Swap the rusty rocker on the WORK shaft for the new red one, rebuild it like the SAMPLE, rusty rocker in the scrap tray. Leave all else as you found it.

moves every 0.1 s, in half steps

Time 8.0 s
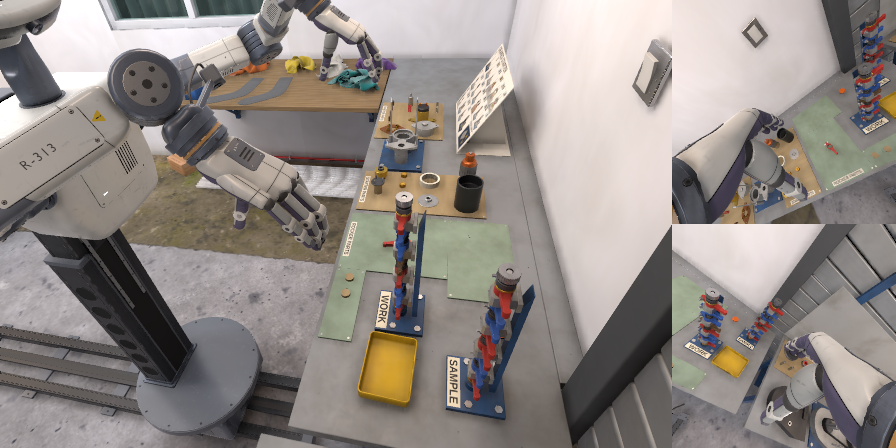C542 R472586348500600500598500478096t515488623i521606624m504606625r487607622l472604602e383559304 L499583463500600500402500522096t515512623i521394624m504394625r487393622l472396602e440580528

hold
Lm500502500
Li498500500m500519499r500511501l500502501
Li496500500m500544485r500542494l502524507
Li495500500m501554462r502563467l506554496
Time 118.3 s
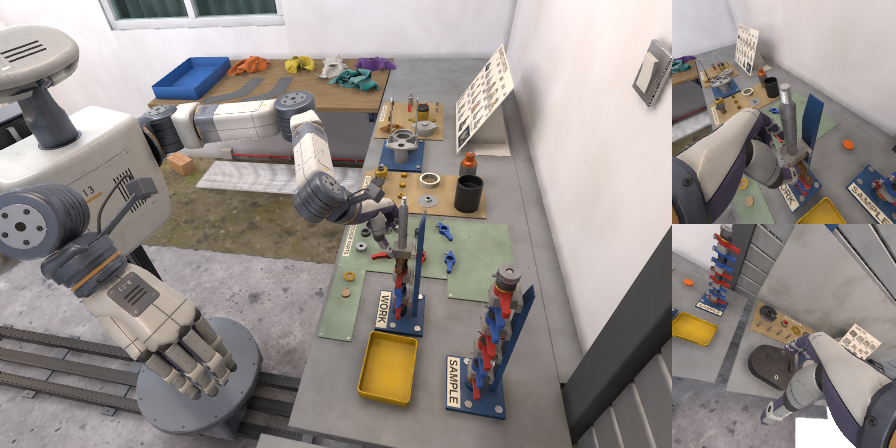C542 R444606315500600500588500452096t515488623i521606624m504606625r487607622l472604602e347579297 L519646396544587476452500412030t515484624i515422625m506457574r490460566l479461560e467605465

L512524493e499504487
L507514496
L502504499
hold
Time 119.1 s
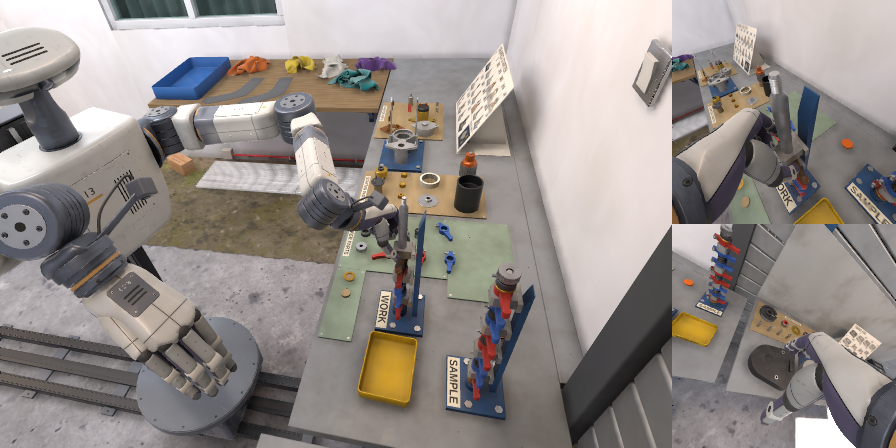C542 R444606315500600500588500452096t515488623i521606624m504606625r487607622l472604602e347580297 L520649395544587476452500412024t515480624i515426625m506457574r490460566l479461560e467606463

Lt500496500i500505500
Lt500496500i500505500
Lt500496500i500505500
Lt500496500i500505500
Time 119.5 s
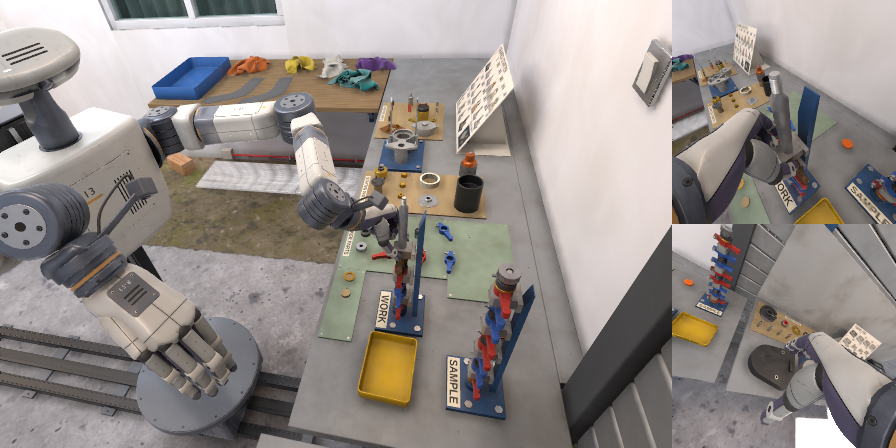C542 R444606315500600500588500452096t515488623i521606624m504606625r487607622l472604602e347580297 L520649395544587476452500412017t516476624i515431626m506457574r490460566l479461560e467606463

Lt500496500i500501500
Li500504499
Lt500490498i501512497m500500498r500500498l500499498
Lt501483495i503519494m500500497r500500497l500500497
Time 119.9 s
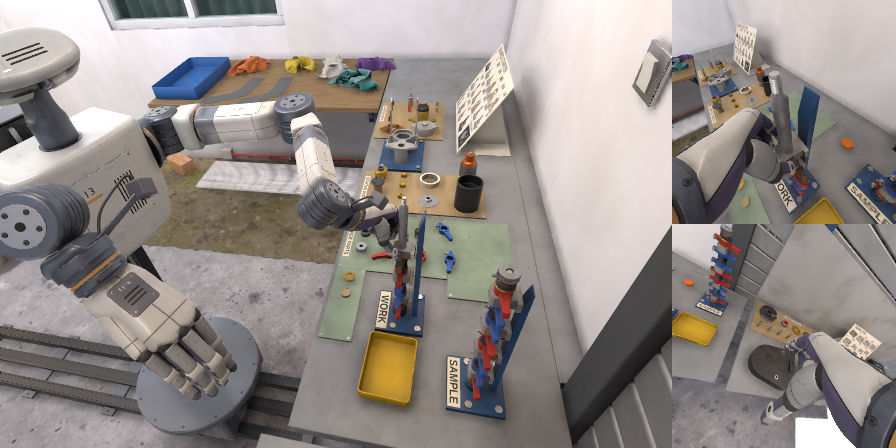C542 R444606315500600500588500452096t515488623i521606624m504606625r487607622l472604602e347580297 L520649395544587476452500412014t515474624i515433625m506457573r490460565l479461559e467606463

Lt501481494i503520493m500500497l501500497
L500496500t502480494i503521493m500500497r500500497l501500497
L500480500m500500497r500500497
L500458500i503520494m500500497l500500498
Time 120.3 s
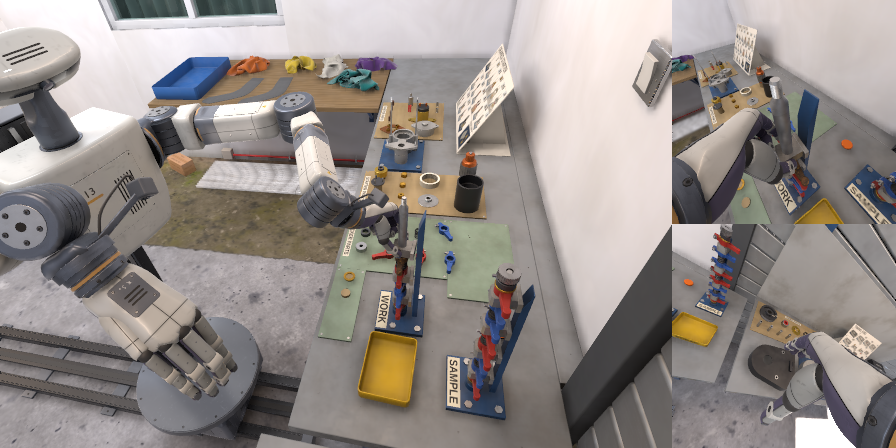C542 R444606315500600500588500452096t515488623i521606624m504606625r487607622l472604602e347580297 L520647395544587476452500412013t515474624i515434625m506456569r491460561l479461555e467605463

L500440500m500500497r500500497l500500498
L498430499
L498426499m500500497r500499497l500499498
L501426498e495462495
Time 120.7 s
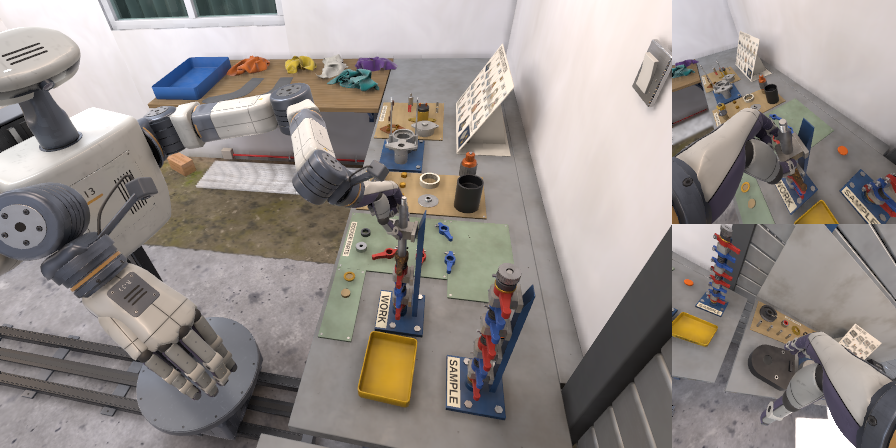C542 R444606315500600500588500452096t515488623i521606624m504606625r487607622l472604602e347580297 L520633395544587476452500412013t515474624i515434625m506456565r491459558l479460553e466600463

L500424500e494456492
L498424499m500499498r499499499l500499499e492456492
L498426499
L500426500
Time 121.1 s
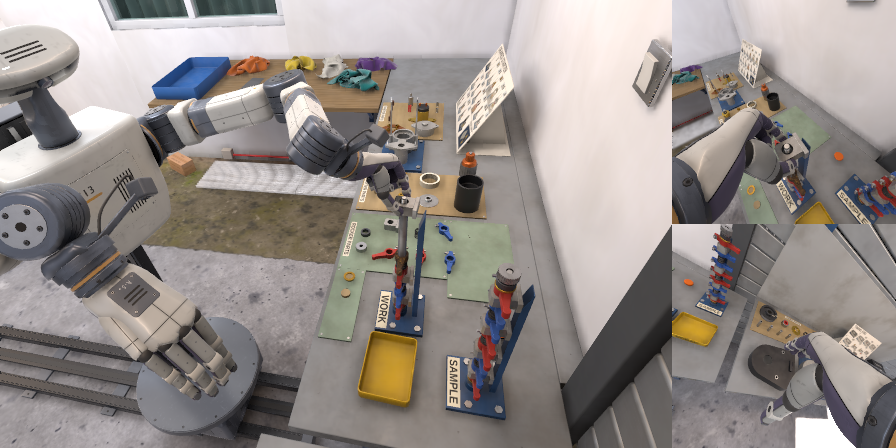C542 R444606315500600500588500452096t515488623i521606624m504606625r487607622l472604602e347579297 L520617395544587476452500412014t515473624i515433625m506456563r490458557l478459552e464591462

L496426499t503481494m500499499r500499499l500499499e488458490
L484430500e483444495
L449454498e479436507
L416486497e478438519
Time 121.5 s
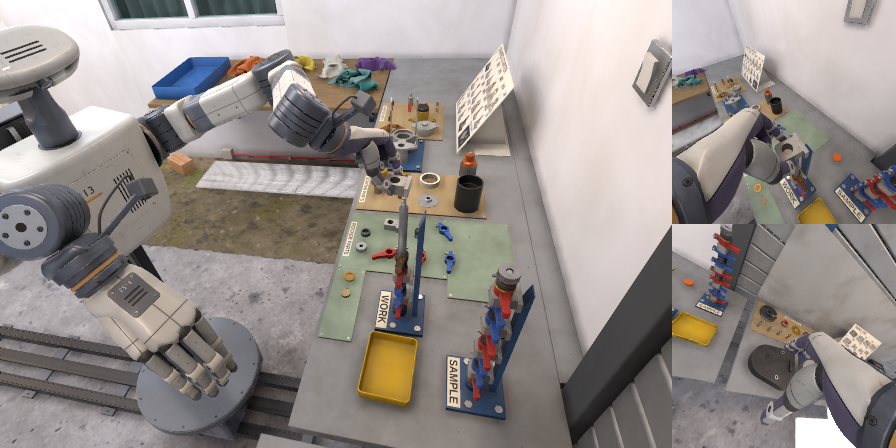C542 R444606315500600500588500452096t515488623i521606624m504606625r487607622l472604602e347579297 L516606394544587476452500412014t515473624i515433625m506455563r490458556l478458551e461581461

L401518497501502498500e481448524
L407544499500506500500e481454522
L430576499499512502500e486468521
L454596502501518502500e498496520
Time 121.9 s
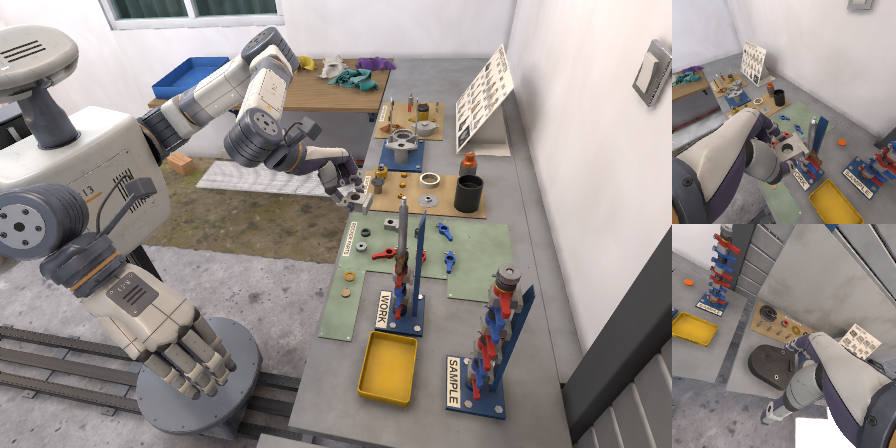C542 R443606315500600500588500452096t515488623i521606624m504606625r487607622l472604602e347579297 L496616394543586473447500415014t515473624i515433625m506455562r490458556l478458551e457571466

L470608502501520502500e514524518
L477610502499520502500e520540516
L479610500499520502500e522548510
L479608500500522500500e523558513
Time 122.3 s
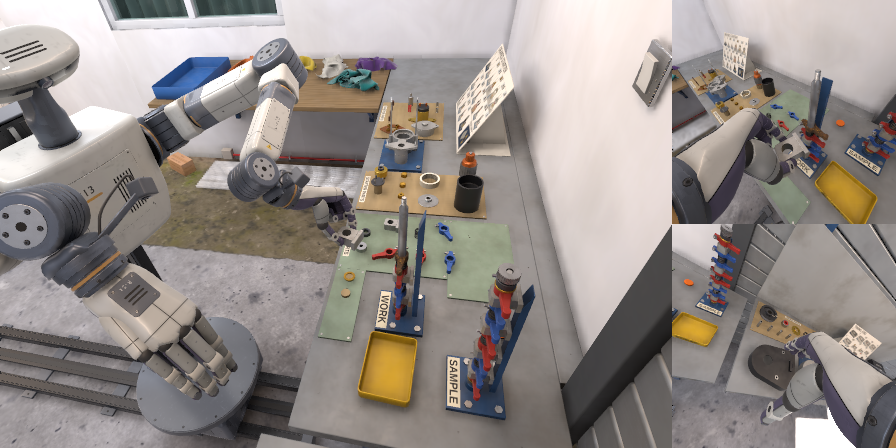C542 R444606315500600500588500452096t515488623i521606624m504606625r487607622l472604602e347579297 L492639394538587468435500424014t515473624i515433625m506455562r490458556l478458551e461578469

L477608500500522500500
L477608500500522500500
L479608500500520500500
L479610500500520500500e518578509
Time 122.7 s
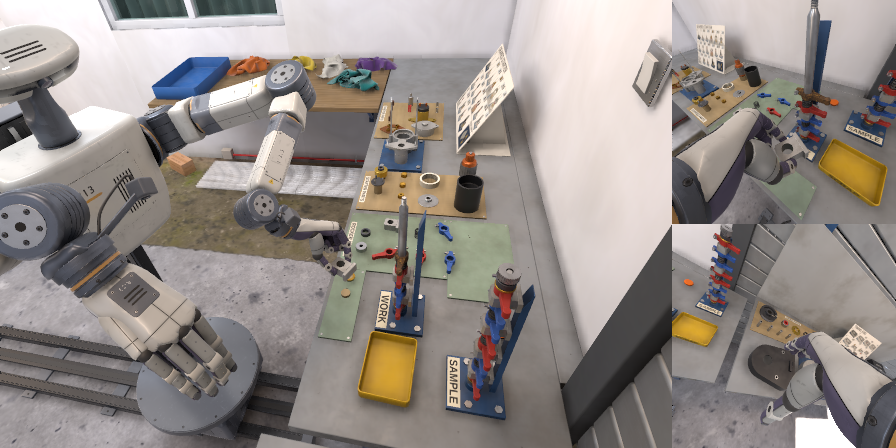C542 R444606315500600500588500452096t515488623i521606624m504606625r487607622l472604602e347579297 L487661394533586462424501435014t515473624i515433625m506455562r490458556l478458551e465590470

L479606500499520502500e517602519
L479606500499520502500e512620524
L483600501500516500500e503618526
L487594501500512500500e495610524
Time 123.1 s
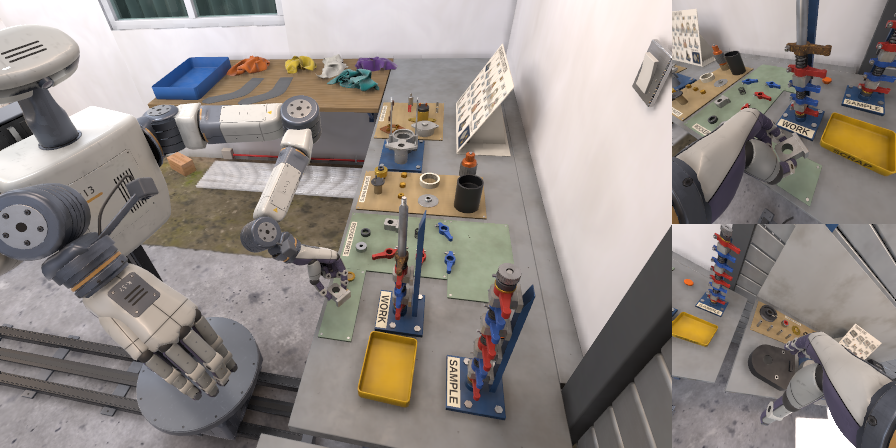C542 R444606315500600500588500452096t515488623i521606624m504606625r487607622l472604602e347579297 L483683394527587459417500445014t515473624i515433625m506455562r490458556l478458551e467613474

L492586500500508500500e488602520
L496578501e485590517
L499566502499502498500e486564506
L500554500e487550503
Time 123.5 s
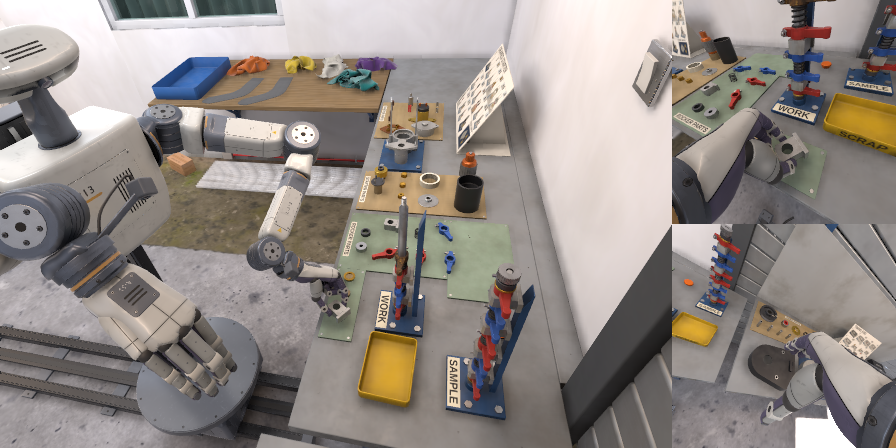C542 R444606315500600500588500452096t515488623i521606624m504606625r487607622l472604602e347579297 L482698394527587458415500448014t515473624i515433625m506455562r490458556l478458551e464631477

L498538499e489538503
L498524499e493526504
L500510500e496512505
Lt504481495r500499500
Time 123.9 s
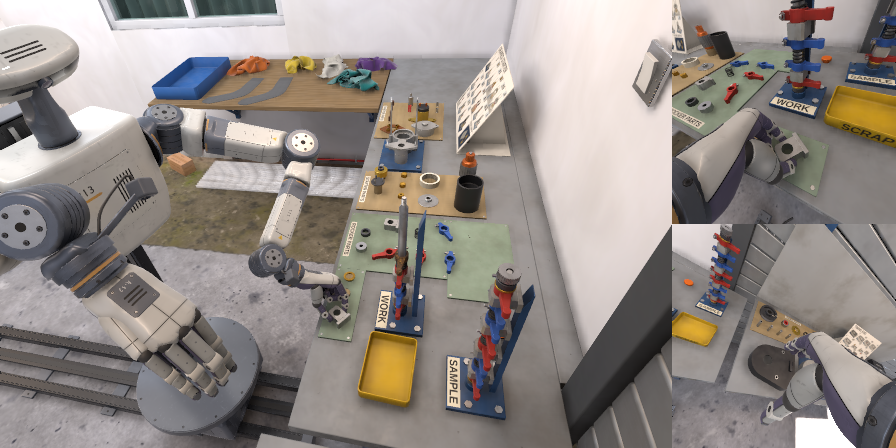C542 R444606315500600500588500452096t515488623i521606624m504606625r487607622l472604602e347579297 L482703394527586457415500448014t515473624i515433625m506455562r490458556l478458551e463637477

hold
hold
Lt501490498i501510498
Lt499500500i500499500r500501500
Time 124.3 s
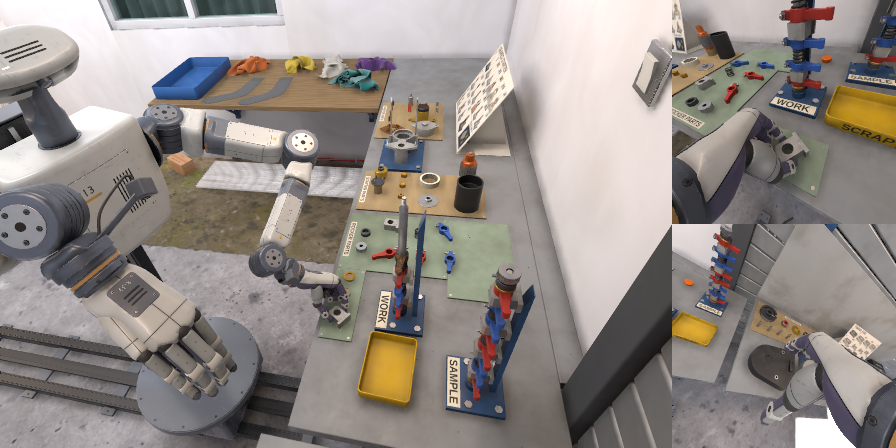C542 R444606315500600500588500452096t515488623i521606624m504606625r487607622l472604602e347579297 L482703394527586457415500448015t517474624i515433626m506455562r490457556l478458551e463637477

Lt499502500i500498500
Lt499504500i500496500
Lt499509500i500491500m500501503r500501502l500501501
Lm500501506l501503503
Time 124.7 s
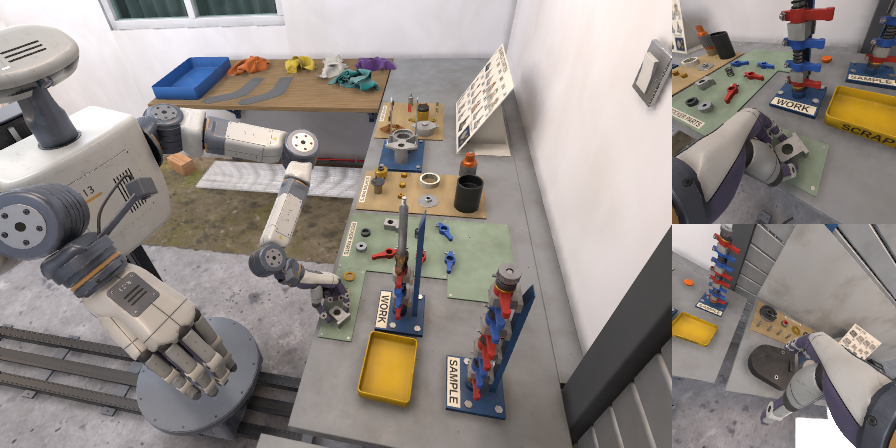C542 R444606315500600500588500452096t515488623i521606624m504606625r487607622l472604602e347579297 L482703394527586457415500448025t515481624i515426626m506455564r490459557l478459552e463637477

Lt500505500r500501506l500501504
Lm500500506r500501504l500501503
Lm500500505
Lm500501505r500500502l500500503
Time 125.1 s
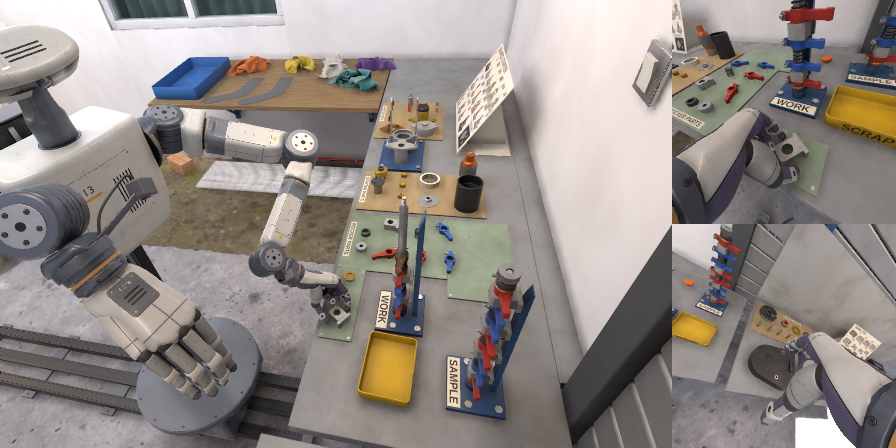C542 R444606315500600500588500452096t515488623i521606624m504606625r487607622l472604602e347579297 L482703394527586457415500448029t515484624i515422626m506456572r490460562l478461555e463637477

hold
L500498500r500500502l500500503
L500488500r500500502
L500468500r500500502l501500501
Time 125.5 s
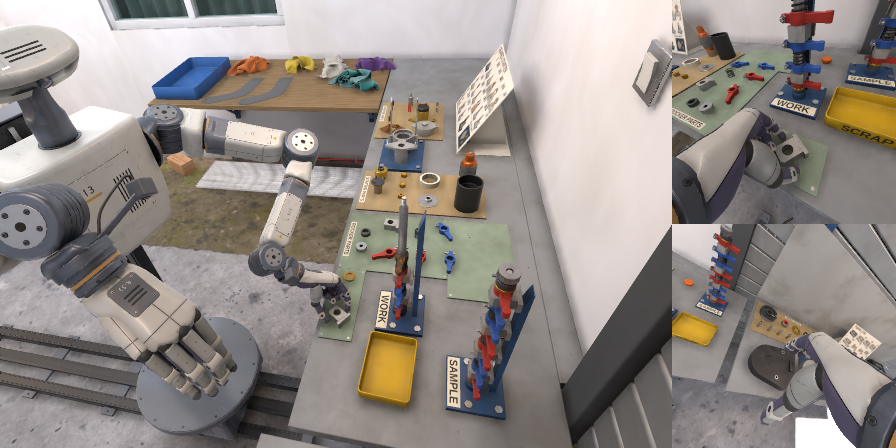C542 R444606315500600500588500452096t515488623i521606624m504606625r487607622l472604602e347579297 L482701394527586457415500448029t515484624i515422626m506457574r490460564l478460559e463637477

L506442502r500500502l501500501
L513418506e512456518
L526406511499502502500e511446528
L542404520500504500500e508442540
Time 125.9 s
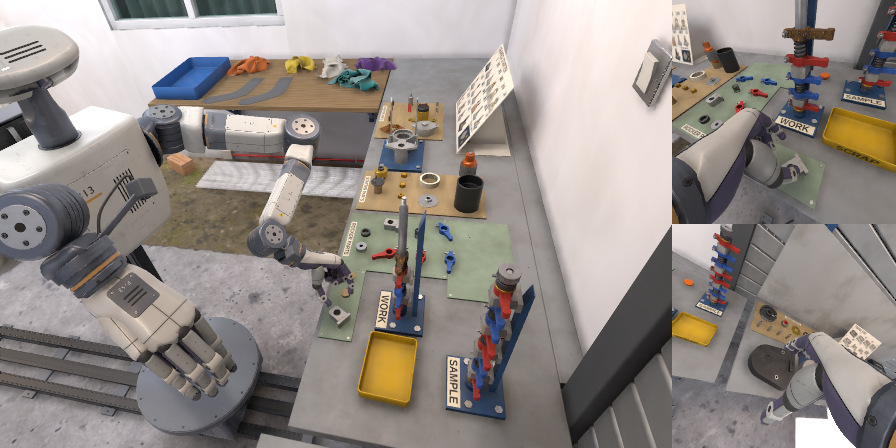C542 R444606315500600500588500452096t515488623i521606624m504606625r487607622l472604602e347579297 L486685395526587457414500448029t515484624i515422626m506457574r490460566l479460559e465629481

L553408525500506500500e503444549
L558408529e500448546
L560410529500504500500e496452543
L560410529500504500500e494452542
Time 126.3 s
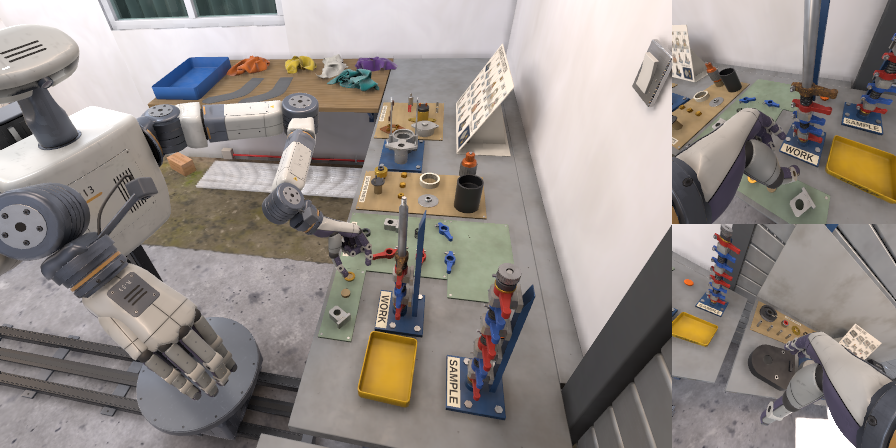C542 R444606315500600500588500452096t515488623i521606624m504606625r487607622l472604602e347579297 L498665401525586456413500451029t515484624i515422626m506457574r490460566l479460559e465618491

L561410527500506500500
L558412529500506500500
L562414522500504500500
L562424509500504500500
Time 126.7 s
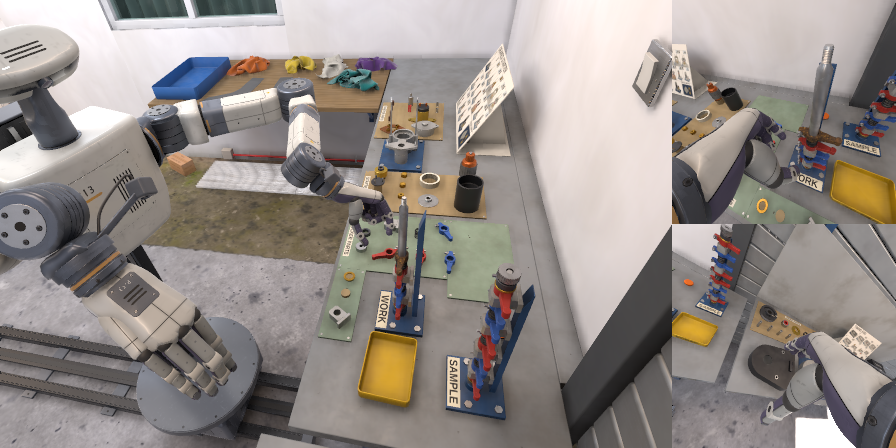C542 R444606315500600500588500452096t515488623i521606624m504606625r487607622l472604602e347579297 L510648406523587455411500454029t515484624i515422626m506457574r490460566l479460559e463610498

L557450489
L545486467e510490463
L529516456e512500456
L519528462e508508463
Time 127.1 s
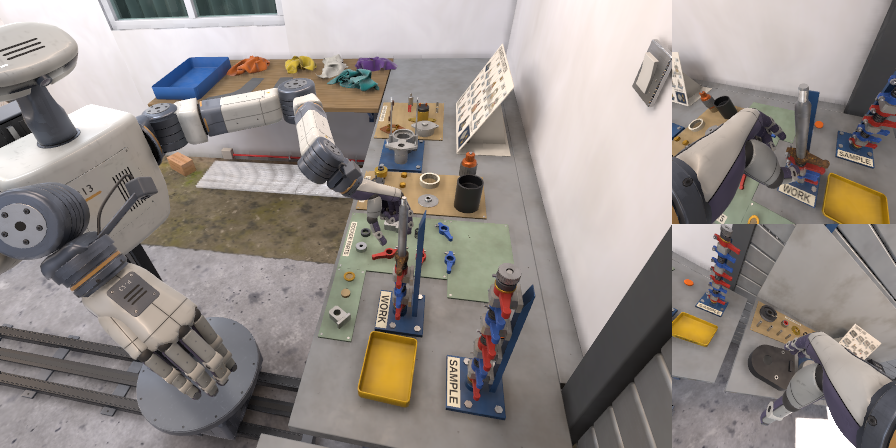C542 R444606315500600500588500452096t515488623i521606624m504606625r487607622l472604602e347578297 L518645400522587455411500455029t515484624i515422626m506457574r490460566l479460559e465608492

L511532474e506510471
L509530484
L508524486
L508528488
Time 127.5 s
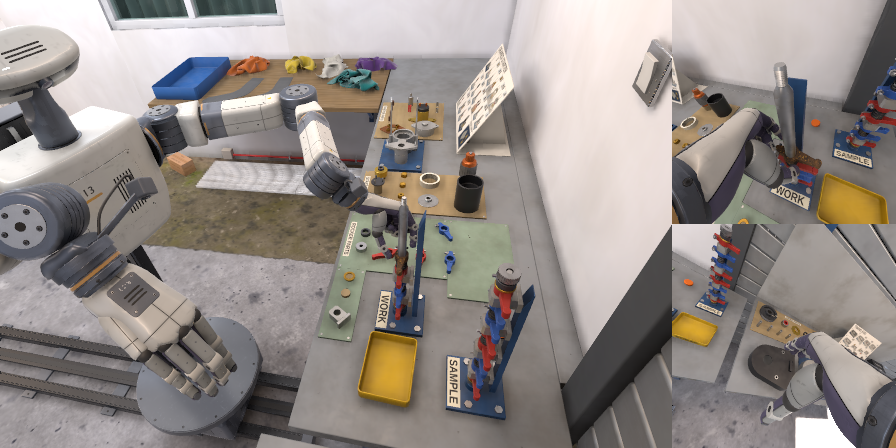C542 R444606315500600500588500452096t515488623i521606624m504606625r487607622l472604602e347579297 L520651396523587455411500455029t515484624i515422626m506457574r490460566l479460559e466610487

L505522489
L502512494
hold
hold
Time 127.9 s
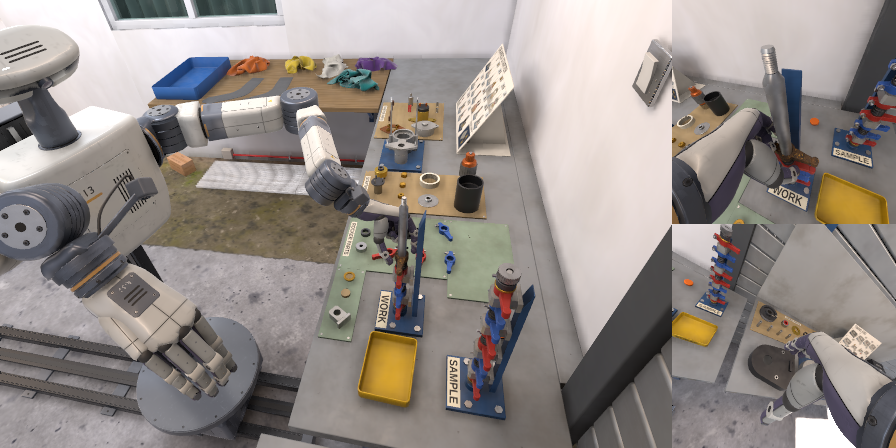C542 R444606315500600500588500452096t515488623i521606624m504606625r487607622l472604602e347579297 L521654395523587455411500455029t515484624i515422626m506457574r490460566l479460559e466612486

hold
Lt500495500i500506500
hold
Lt500495500i500506500
Lt500496500i500506500
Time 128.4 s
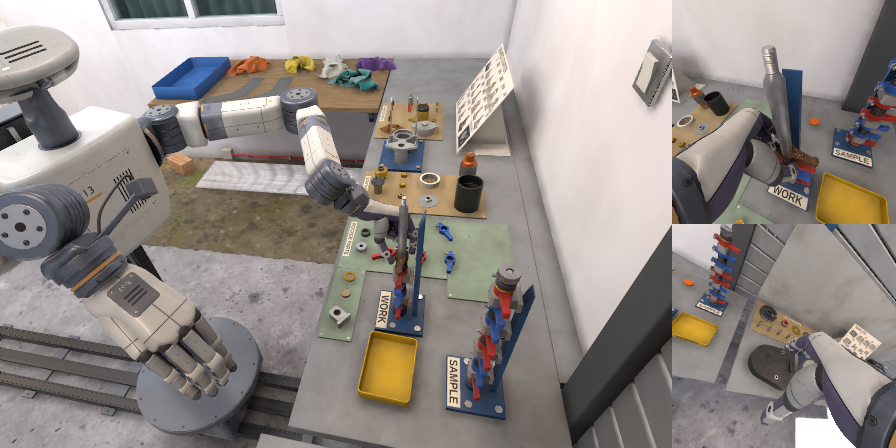C542 R444606315500600500588500452096t515488623i521606624m504606625r487607622l472604602e347579297 L521654395523587455411500455022t515479624i515428626m506457574r490460566l479460559e466612486

Lt500496500i500506500
Lt500496500i500506500
Lt499496500i500506500
Lt500495500i500501500
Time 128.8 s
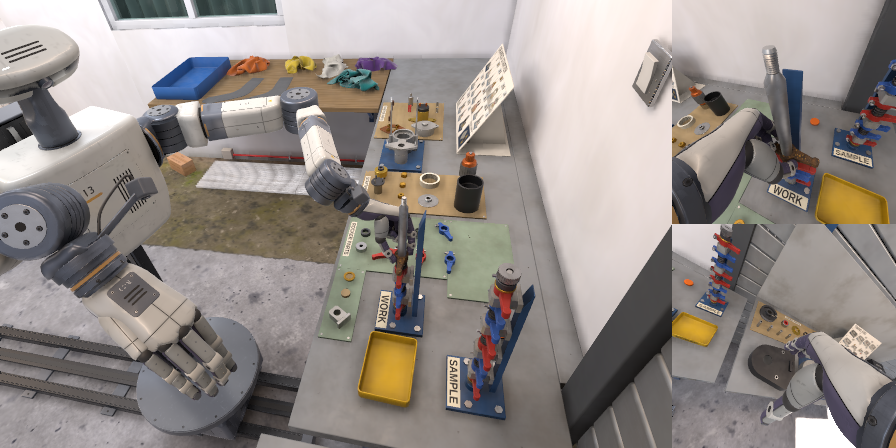C542 R444606315500600500588500452096t515488623i521606624m504606625r487607622l472604602e347579297 L521654395523587455411500455015t515475625i515434626m507457574r490460566l479460559e466612486

Lt500495500
Lt500494498i501510497
Lt501488497i503518495m500500497r500500497l500500498
Lt502483494i504523492
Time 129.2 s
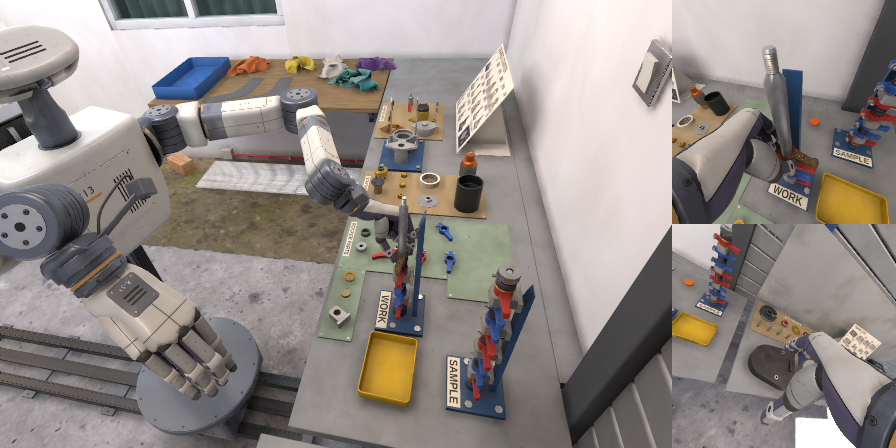C542 R444606315500600500588500452096t515488623i521606624m504606625r487607622l472604602e347579297 L521654395523587455411500455012t515473624i515435626m507457573r490460565l479460559e466612486

L501488498i503521493m500500497r500500497l501500497
L499468498t502482495m500500497r500500497
L499446498m500500497l501499498
L498432499m500500497r499500497l500500498
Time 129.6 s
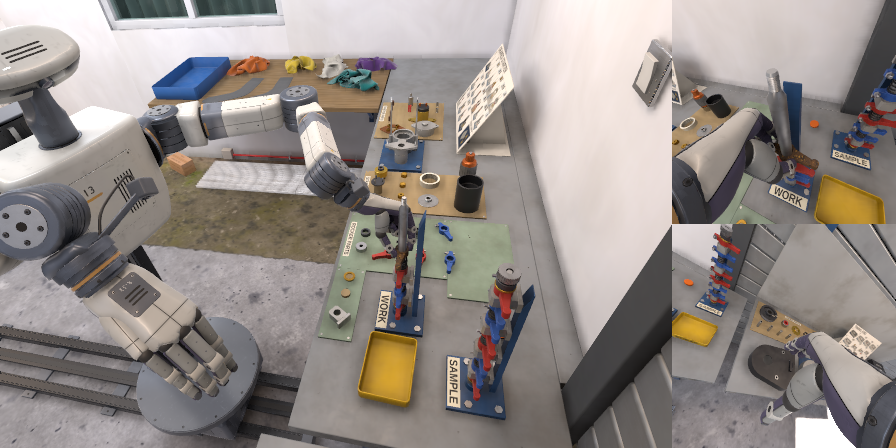C542 R444606315500600500588500452096t515488623i521606624m504606625r487607622l472604602e347579297 L521648395523587455411500455012t515473624i515436625m507457569r491460561l479460556e466610486

L498424499e499462498
L498420499m500500497r500500497l500500498
L498422499
L498422499m500500497r500499498l500499498
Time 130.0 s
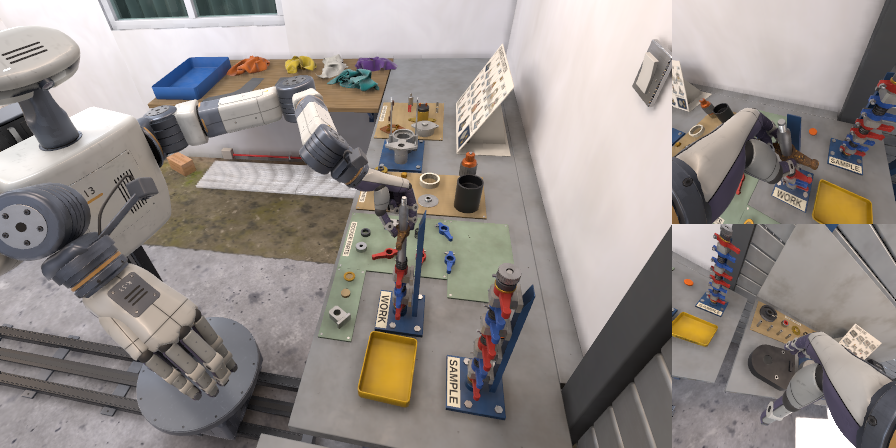C542 R444606315500600500588500452096t515488623i521606624m504606625r487607622l472604602e347579297 L521633395523587455411500455012t515473624i515435626m507456566r490460558l479460553e466603485

L498422499
L498422499
L499424498m500499499r500499499l500499499e496464491
L498424499e494460490
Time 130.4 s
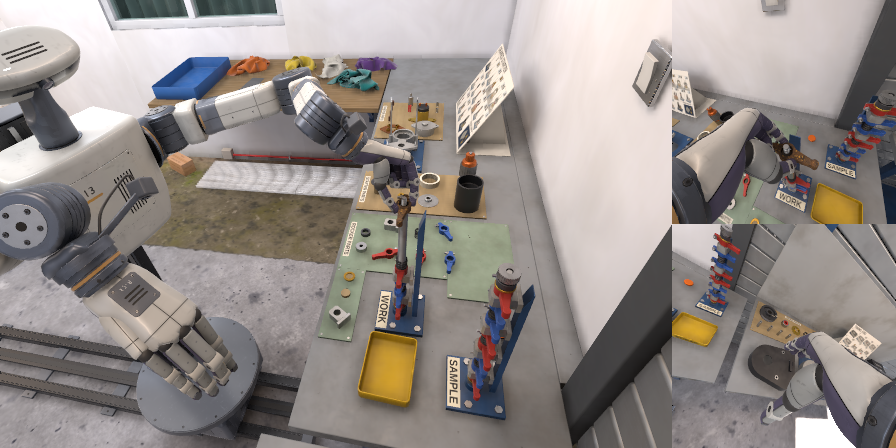C542 R444606315500600500588500452096t515488623i521606624m504606625r487607622l472604602e347579297 L521617395522587455411500455012t515473624i515436626m507456564r490459557l478459552e465596483

L494432484e494460476
L486450454t503482495m500499499r499499499l500500499
L478476421
L475506404
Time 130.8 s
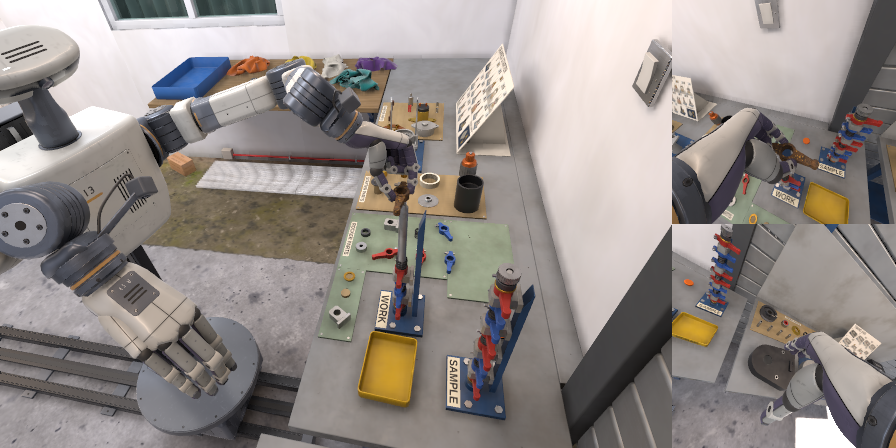C542 R444606315500600500588500452096t515488623i521606624m504606625r487607622l472604602e347579297 L518606387522587455411500455013t515473624i515436625m507455563r490458556l478458551e465590474

L474538406
L479568426
L485590448e504536464
L489602464e505540474
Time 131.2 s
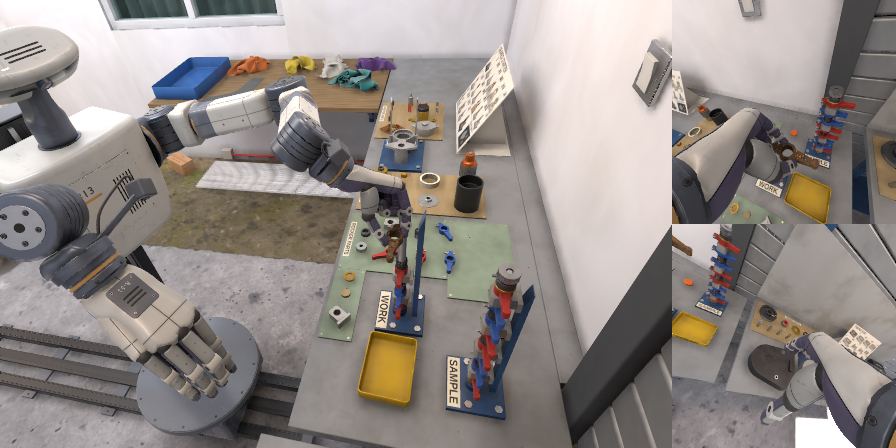C542 R444606315500600500588500452096t515488623i521606624m504606625r487607622l472604602e347579297 L514619370522587456411500455013t516473624i515436625m507455562r489458556l478458551e465595460

L490608470e505548483
L491610473e503550480
L492608471e501552482
L492610471e498556477
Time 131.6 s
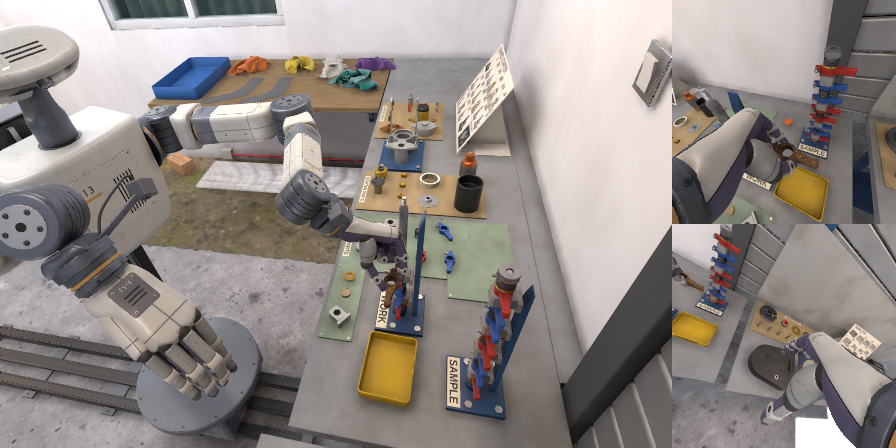C542 R444606315500600500588500452096t515488623i521606624m504606625r487607622l472604602e347579297 L512641364522587455411500455013t516473624i515436625m507455562r489458556l478458551e465605456

L491608473e497552474
L491610473e492554469
L493602473e490552468
L492604477e489550474
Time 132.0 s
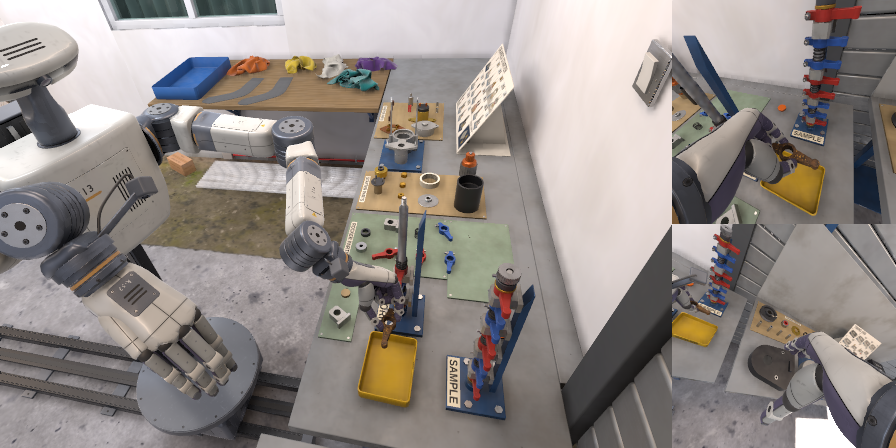C542 R444606315500600500588500452096t515488623i521606624m504606625r487607622l472604602e347578297 L510664358522587455411500455013t516473624i515436625m507455562r489458556l478458551e464616450

L494604486
L497594489
L499582496
L499562498
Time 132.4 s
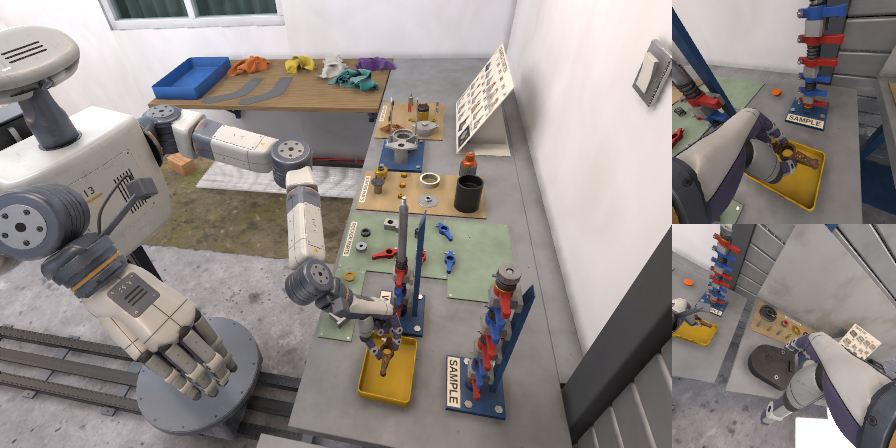C542 R444606315500600500588500452096t515488623i521606624m504606625r487607622l472604602e347579297 L510684356522587455411500455013t516473624i515436625m507455562r489458556l478458551e461626446

L500538500
L498514499
Le501496498
hold
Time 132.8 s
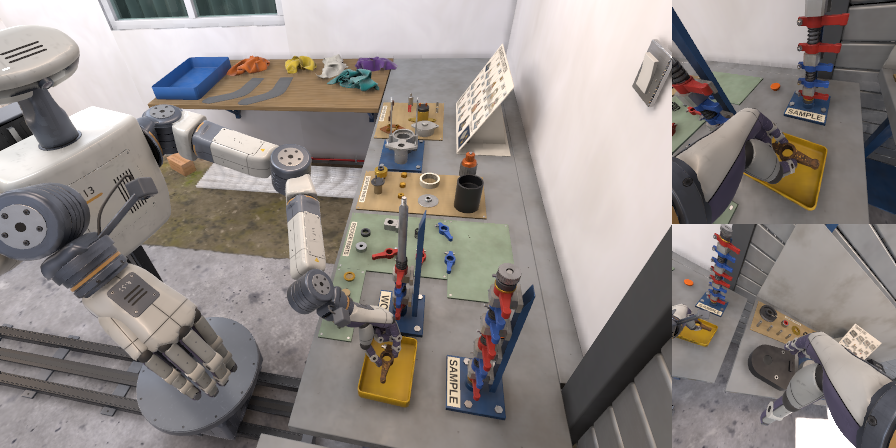C542 R444606315500600500588500452096t515488623i521606624m504606625r487607622l472604602e347579297 L509689356523587455411500455013t516473624i515436625m507455562r489458556l478458551e460629445

hold
hold
L502516501
L502532501
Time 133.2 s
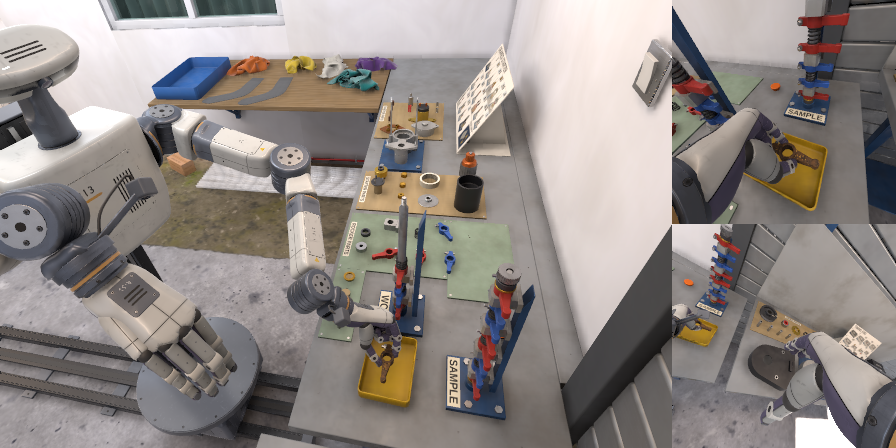C542 R444606315500600500588500452096t515488623i521606624m504606625r487607622l472604602e347579297 L510690356523587455411500455013t516473624i515436625m507455562r489458556l478458551e460629445

L499546502
L499548502
L499546502e491518493
L500536500
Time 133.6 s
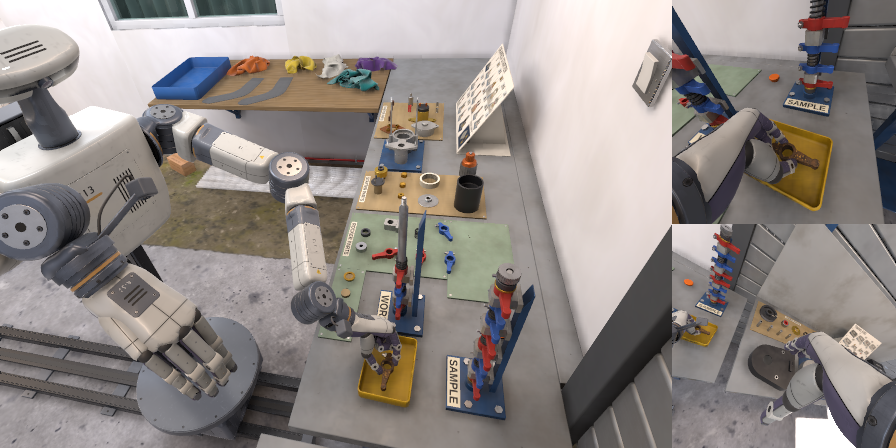C542 R444606315500600500588500452096t515488623i521606624m504606625r487607622l472604602e347579297 L510700356522587455411500455013t516473624i515436625m507455562r489458556l478458551e458634443

L500526500
L500518500
hold
hold
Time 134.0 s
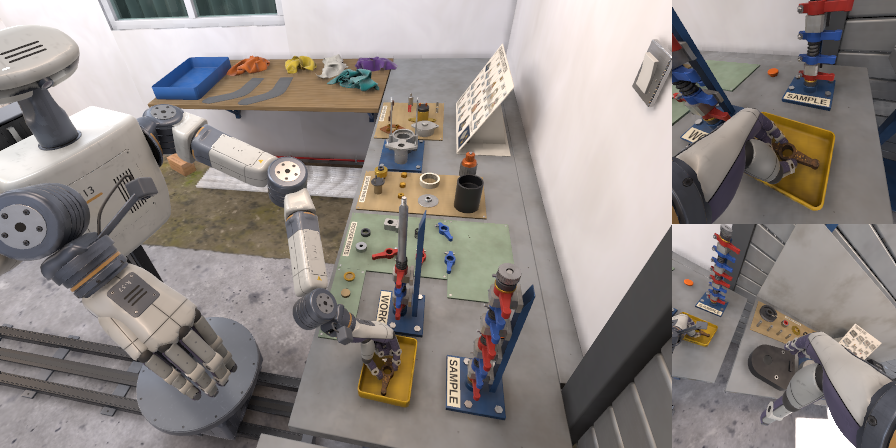C542 R444606315500600500588500452096t515488623i521606624m504606625r487607622l472604602e347579297 L510704356522587455411500455013t516473624i515436625m507455562r489458556l478458551e457636442

hold
L500500500t500491498i501510498
Lt500499500i500501500
Lt500502500i500498500
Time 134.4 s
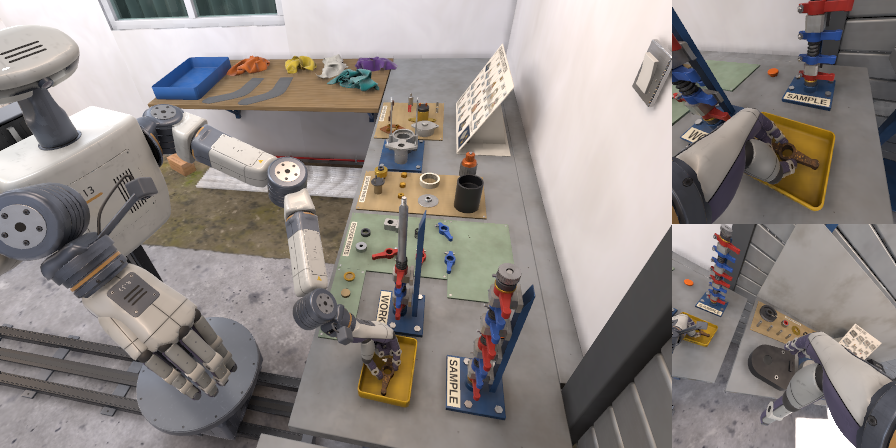C542 R444606315500600500588500452096t515488623i521606624m504606625r487607622l472604602e347579297 L510704356523587455411500455014t515474624i515435626m507455562r489458556l478458551e457636442

Lt500504500i500496500
Lt500510499i500489499m500500502r500501502l500501501
Lt500512500i500486500m500501506r501503503l501503503
Lt500508500i500490500r500501506l501502505
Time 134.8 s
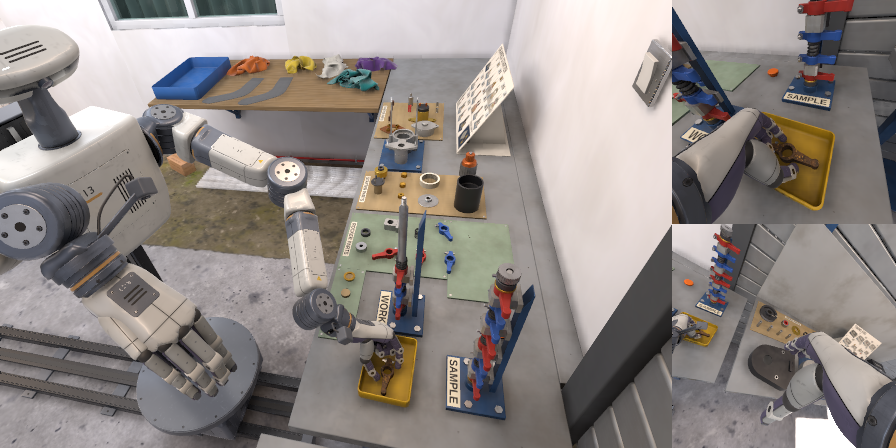C542 R444606315500600500588500452096t515488623i521606624m504606625r487607622l472604602e347579297 L510704356523587455411500455028t515483624i515424626m507455565r490459558l478460552e457636442

Lt500503500i500496500m499500506r500501504l501501503
Lm499500506r500500503l501500502
Lm500501505r500500502l500500502
Lm500501503r500500502l500500502
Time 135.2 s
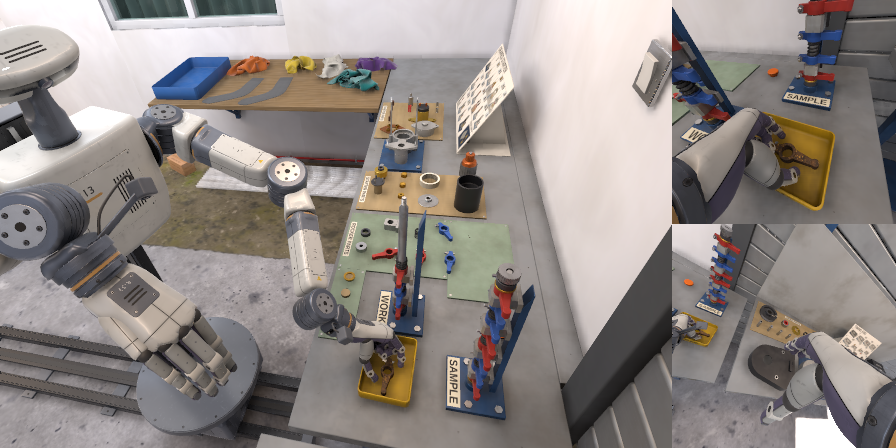C542 R444606315500600500588500452096t515488623i521606624m504606625r487607622l472604602e347579297 L510704356523587455411500455033t515486624i515420626m506456573r490460562l479461556e457636442

L500498500r500500502
L500486500r500500502l501500502
L500468500r500500502
L498442501500502500500r500500502l500500502
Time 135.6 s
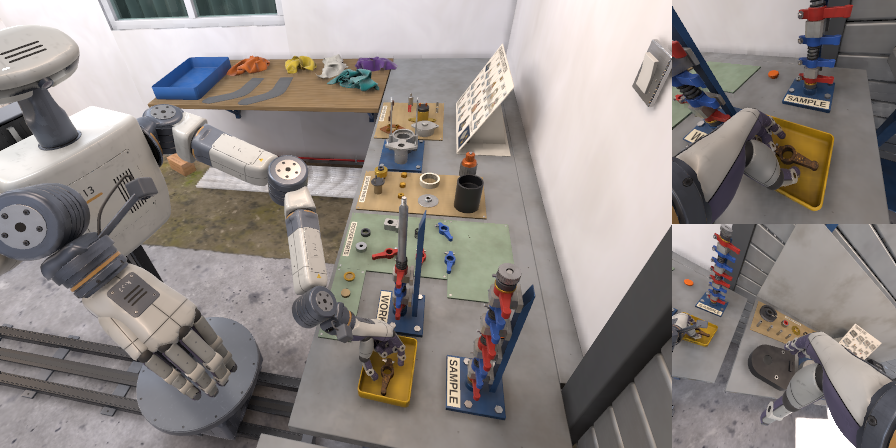C542 R444606315500600500588500452096t515488623i521606624m504606625r487607622l472604602e347579297 L510701356523587455411500455033t515486624i515420626m506457574r490460565l479461559e458635443

L495414505l500500501e521454520
L479410517500506500500e527444545
L456426540500514500500
L433452560500522500500
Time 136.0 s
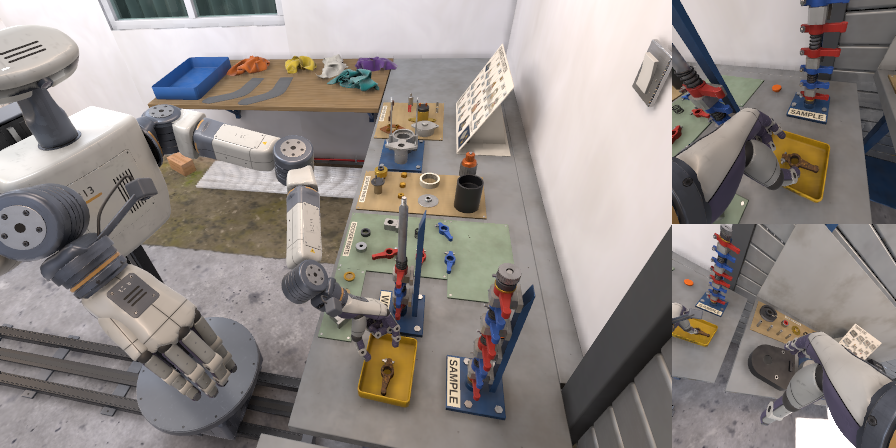C542 R444607315500600500588500452096t515488623i521606624m504606625r487607622l472604602e347579297 L505684360521587454409500460033t515486624i515420626m506457574r490460566l479461559e463626452

L422472570500526500500
L417486574499528502500e513486603
L418492579501530502500e506482604
L428494586501532502500e499482614
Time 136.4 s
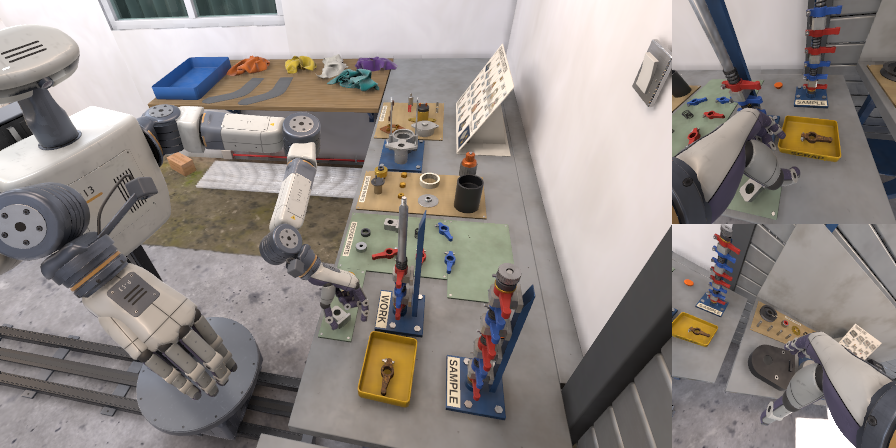C542 R444606315500600500588500452096t515488623i521606624m504606625r487607622l472604602e347579297 L488680374512586451403500478033t515486624i515420626m506457574r490460566l479461559e466622473

L444496596500532500500e490482626
L467496605500532500500
L490496611499532502500
L512500611499530502500
